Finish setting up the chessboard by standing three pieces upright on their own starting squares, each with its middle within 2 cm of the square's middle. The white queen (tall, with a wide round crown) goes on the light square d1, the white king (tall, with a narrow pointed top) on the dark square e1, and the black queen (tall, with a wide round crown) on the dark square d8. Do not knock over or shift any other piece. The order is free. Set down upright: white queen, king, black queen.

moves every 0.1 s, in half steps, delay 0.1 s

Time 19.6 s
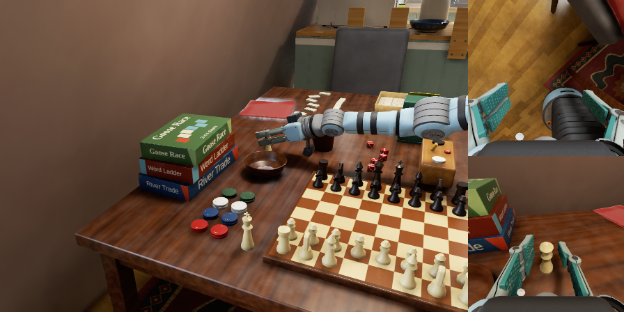C526 R521609521426537556561500579044e615575459 L578623270500600500467500594120e634572290

hold
hold
hold
hold
hold
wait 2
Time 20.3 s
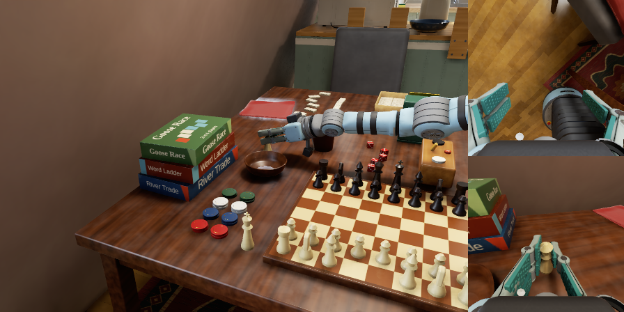C526 R521609521426537556561500579016e614575458 L577623270500600500467500594120e634572290

R500496500 L502496500
R500484500e500484500 L502484500e500484500
R502466500e500466500 L500468500e500466500
R502452500e503456503 L500454500e500454500
R502444500e508458506 L502446500e500454500
R502452500e505460503 L502452500e500458500
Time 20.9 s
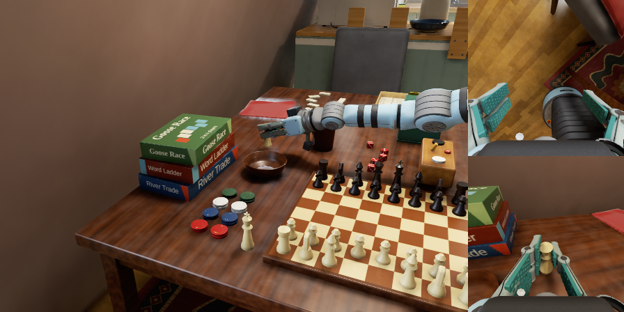C526 R521603521426538556561500579016e615569459 L577617270500600500467500594120e634566290

R500458500e500458500 L500458500e500458500
R500460500e500460500 L500460500e500458500
R500464500e500460498 L500464500e500460500
R500474500e492460494 L500476500e502464500
Re494478493 L500490500e502478500
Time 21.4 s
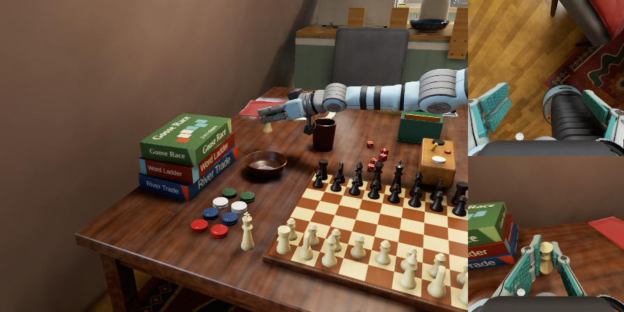C526 R521591521426538556561500580016e615558459 L577605270500600500467500594120e634555290

hold
hold
hold
R500496500
R502490500
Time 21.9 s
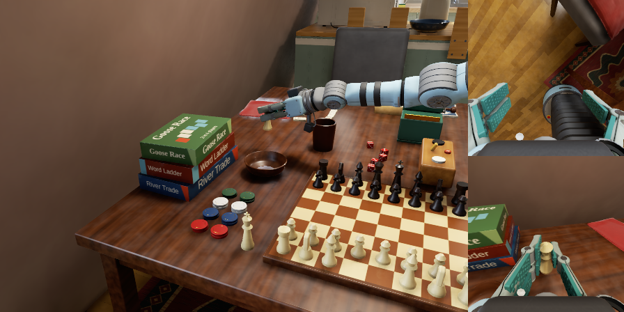C526 R521590521426538556561500579016e614556458 L577604270500600500467500594120e634553290

R502470500
R503454495500498502500
R507450478500494502500
R510462455502490500500
R512482427500484500500
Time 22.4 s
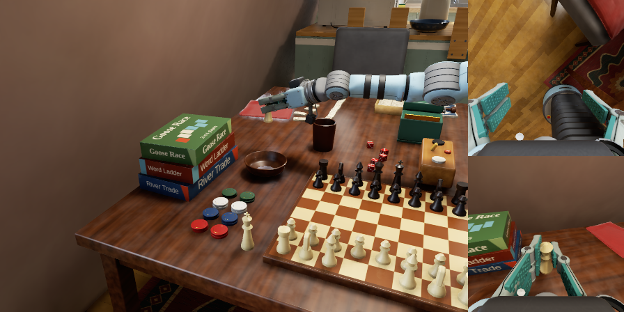C526 R522582519425537556560500580016e620556464 L577604270500600500467500594120e634553290

R516498408500480500500
R519508395500478498500
R522512388498478498500
R520512389498478498500
R520512389498476498500
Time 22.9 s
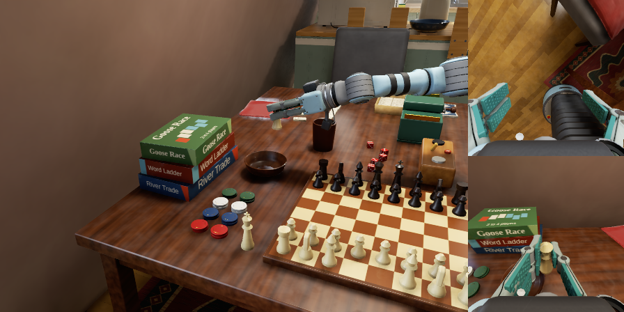C526 R527580495418536544547499588016e634554473 L577604270500600500467500594120e634553290

R520510391498476498500
R522510388498476498500
R522510388500476498500
R522510390500476498500
R520508391498478498500
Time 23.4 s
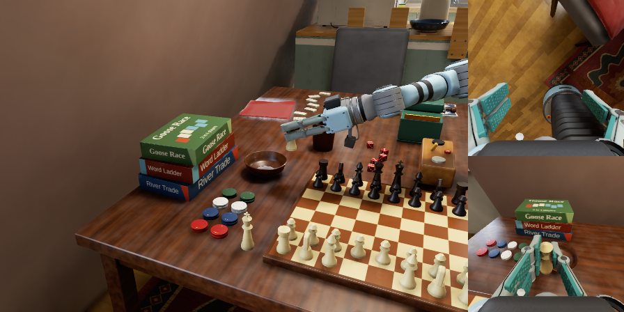C526 R533583465411537526528499596016e639557474 L577604270500600500467500594120e634553290

R522508388498478500500
R521508386498476500500
R522508388500476500500
R521508385500476500500
R521506385498476500500
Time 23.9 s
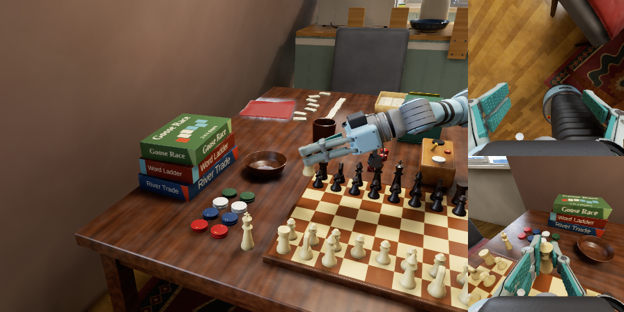C526 R539586436408538509509499600016e641574463 L577604270500600500467500594120e634553290

R521506386498476500500
R522508388498476500500
R524508388498476500500
R524506390500476500500
R524506388500476500500
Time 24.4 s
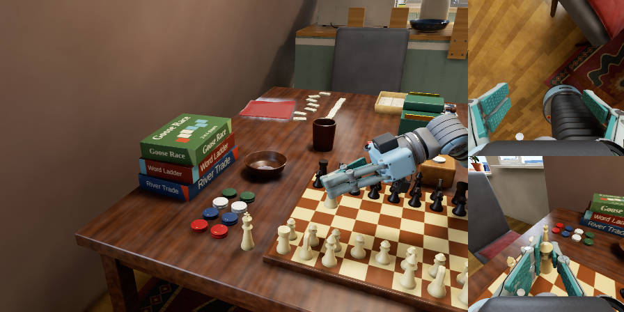C526 R545588406408537491490500599016e645591439 L577604270500600500467500594120e634553290

R522506397498478500500
R516504416498482500500
R512502444498486500500
R506500474
R502500491
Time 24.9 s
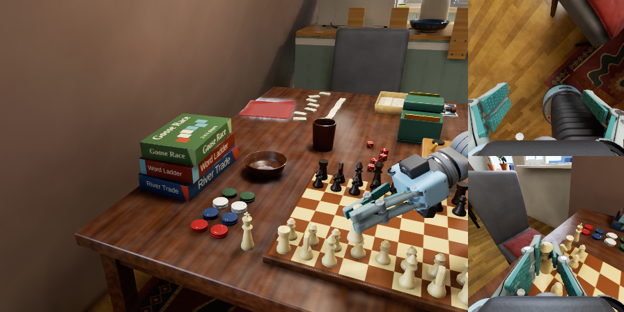C526 R550589382410537476474499597016e650597416 L577604270500600500467500594120e634553290

hold
hold
R500518500
R500536500
R500548500
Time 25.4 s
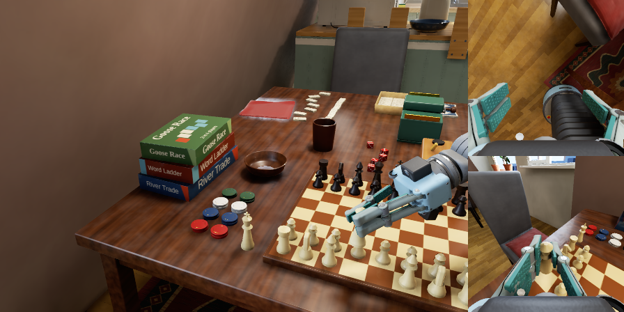C526 R550591381411537475473500596016e650598416 L577604270500600500467500594120e634553290

R502552500502500498500
R502546502
R502536502
R500524500
R500514500
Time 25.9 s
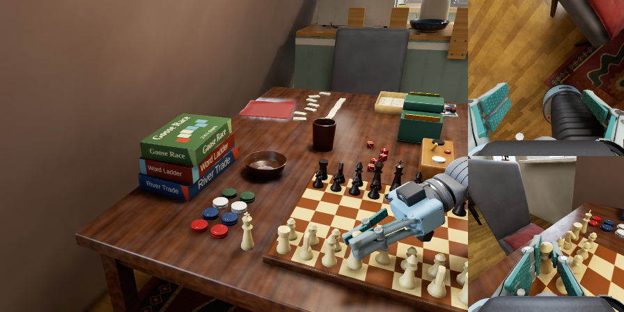C526 R550603381411538475473500596016e655598416 L577604270500600500467500594120e634553290

R500506500
hold
hold
R502502500500500500515
hold
R500500500
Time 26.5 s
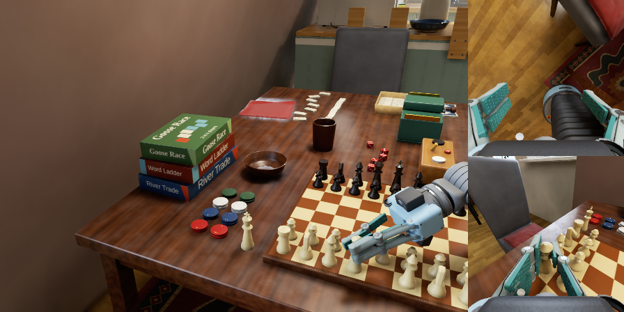C526 R550605381411538475473500596017e656598416 L577604270500600500467500594120e634553290

hold
R500492500
R500482502
R498464502
R496440501500502498500
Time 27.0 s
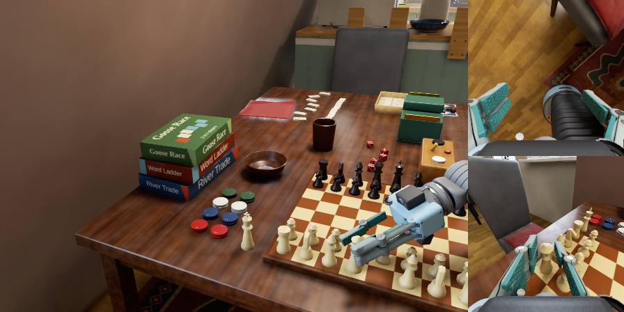C526 R550603381411538475473500596031e655598416 L577604270500600500467500594120e634553290

R478436511500506492500
R447454528500514484500
R423478542501522475513 L500500500
R415492550502526471500
R417498550504526470500
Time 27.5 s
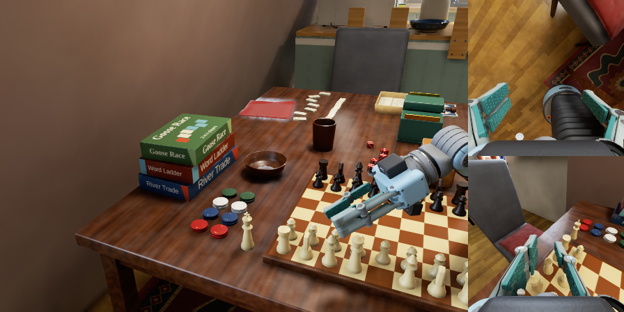C526 R540591387414548483482502598031e637594416 L578604270500600500467500594120e634553290

R417500550504526470500
R421500549502526473500
R426500545502524475500
R441498538503520479500
R463498527503514485500
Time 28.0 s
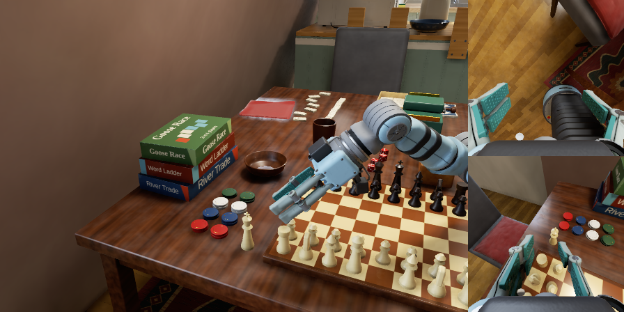C526 R517592400428569503505502600044e611577413 L577604270500600500467500594120e634553290

R479498515500510492500
R493498506
hold
hold
hold
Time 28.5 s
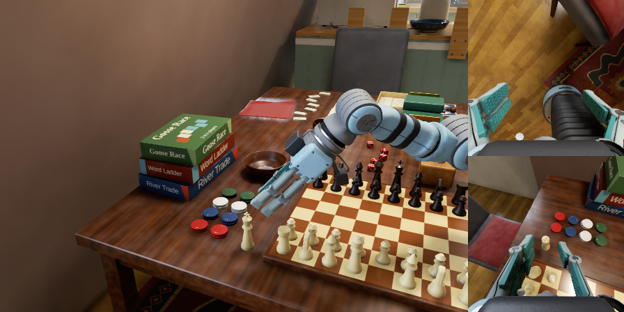C526 R512591404434575508513500599044e605570411 L578604270500600500467500594120e634553290

R488520501
R474540504502498500500
R466552504502496500500
R466556504500494502500
R470550503
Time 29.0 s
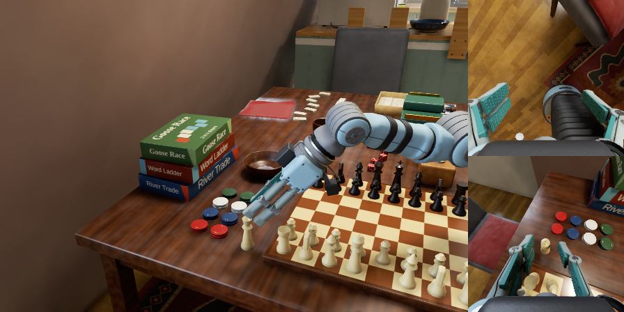C526 R507599404434575508512499599044e603567410 L578604270500600500467500594120e634553290

R478536503
R488522501500498502500
R494514499
hold
R500502500
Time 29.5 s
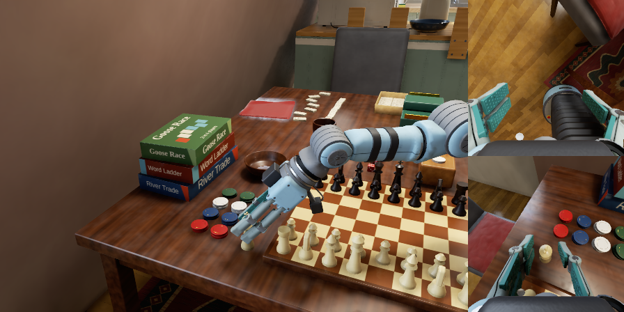C526 R501608405433574507509499600044e599561409 L578604270500600500467500594120e634553290

hold
R500500502500500500465
hold
R502500500
hold
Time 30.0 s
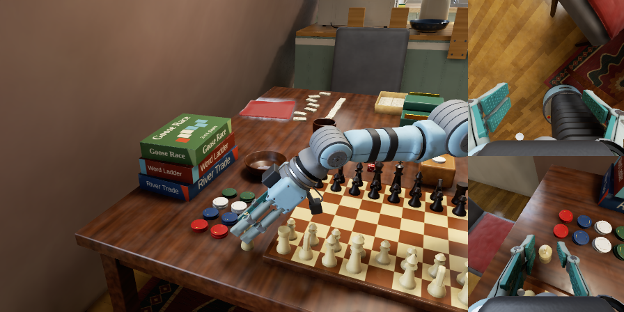C526 R501608405433574507509499600034e599561409 L578604270500600500467500594120e634553290

hold
hold
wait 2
R500490500
R498478500
R498454500
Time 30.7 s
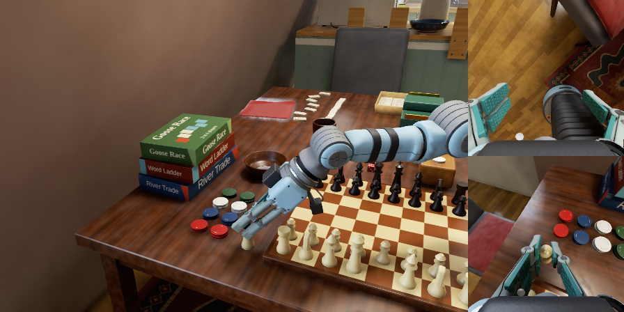C526 R501607405433574507509499600016e600562409 L578604270500600500467500594120e634553290

R500432500
R504412499500498500500
R507404496500494498500
R522424489500484498500
R539446481500472500500
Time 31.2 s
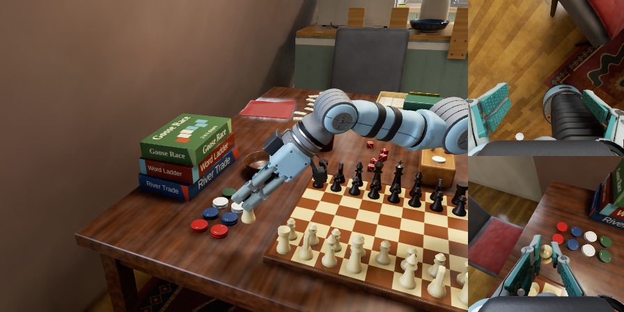C526 R502589405433574505507500600016e599560411 L578604270500600500467500594120e634553290

R550470476500464500500
R552484474500462498500
R551488472499462496500
R552488474499462496500
R553488474500460498500
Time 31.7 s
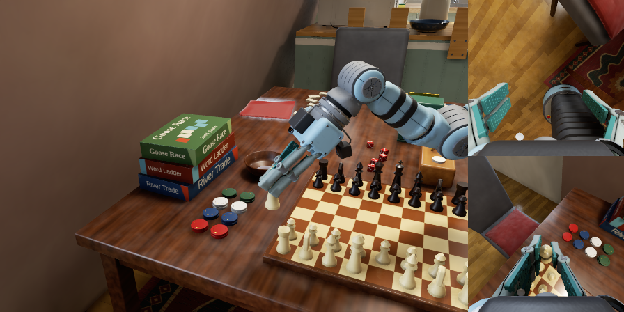C526 R515580398434574486478499597016e603568418 L578604270500600500467500594120e634553290

R552488474500460498500
R551488472500460498500
R552488474499462496500
R553488474499462496500
R553488474500462498500
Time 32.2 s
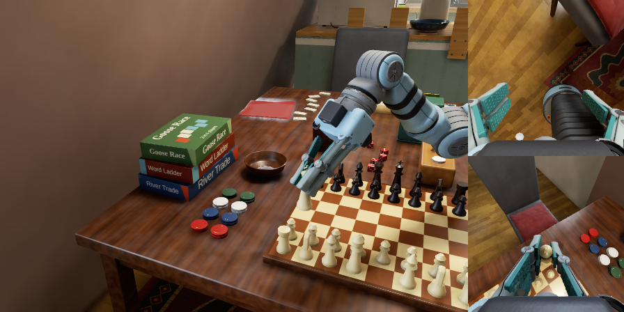C526 R529576391443574464446499584016e607570426 L578604270500600500467500594120e634553290

R553486474500462498500
R555486473500460498500
R555488473500460498500
R555488473498460498500
R553486474497460497500
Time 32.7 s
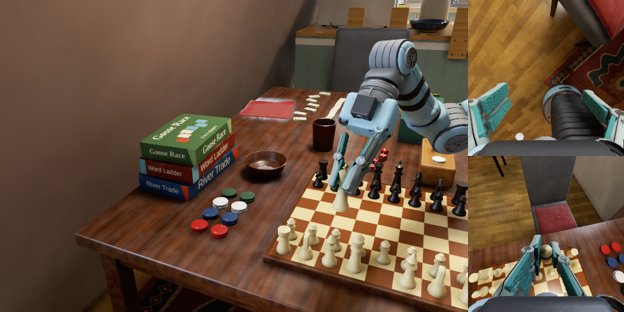C526 R543573384459575448421499561016e608571431 L578604270500600500467500594120e634553290

R553488474499460496500
R552502476500462498500
R550520476500466498500
R533554484500476498500
R515582493
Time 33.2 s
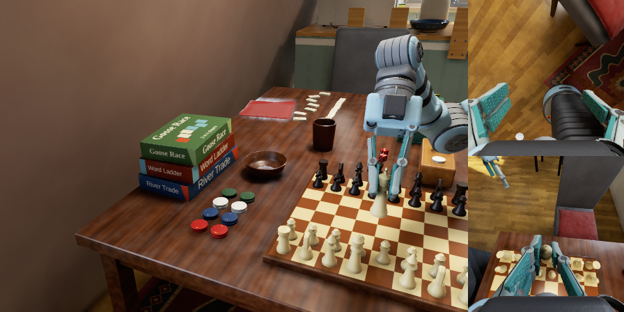C526 R557573377479575437405500532016e609571431 L578604270500600500467500594120e634553290

R504578499
R502554502
R502528502500500502500
hold
hold
